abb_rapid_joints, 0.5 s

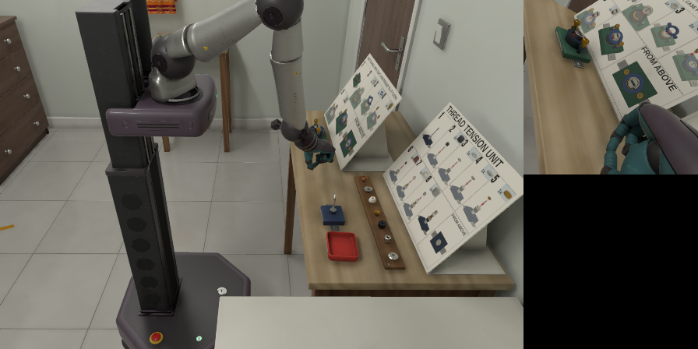R joints 30 62 20 116 -54 -26 -14, 474 37 857, 9 5 -99, 70 70 10, 0, tips 17 38 106, 19 50 107, 7 44 68, -10 42 60, -22 40 55. Torso joints 807. Base. Camera 299 -1032 1563, 0 82 -57, 100 1 1
MoveAbsJ [30.0,62.1,19.9,116.1,-54.2,-26.0,-14.1], vmax, fine, tool0;
g_MoveTo 0.0;
Set_thumb [17.4,38.3,105.9];
Set_index [19.3,50.3,107.5];
Set_middle [6.6,43.9,67.6];
Set_ring [-10.0,41.5,60.4];
Set_little [-21.8,40.3,54.5];
Set_torso [807.1];
Set_base [0.0,0.0,0.0];

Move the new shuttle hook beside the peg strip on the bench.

MoveAbsJ [30.0,62.0,19.8,116.5,-54.0,-26.4,-14.5], vmax, fine, tool0;
Set_thumb [17.8,40.2,104.9];
Set_index [19.5,48.1,106.0];
Set_middle [6.5,44.0,67.9];
Set_ring [-10.1,41.5,60.6];
Set_little [-21.5,40.3,54.5];
Set_base [-69.7,0.0,0.0];
